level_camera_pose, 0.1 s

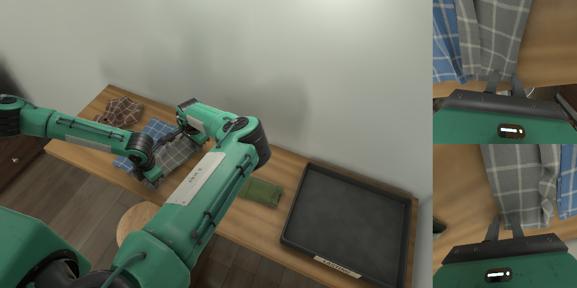R -73 913 661, 4 100 4, -73 1 69, 26. L -222 913 509, 0 100 0, 73 -1 -69, 28. Base. Camera 927, 0 80 60, 100 0 0
R482728415504600504427501569026 L445728377500600500573499431028 B500500500

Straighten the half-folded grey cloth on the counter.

R482729415504600504427501569021 L445729377501600499573499432023
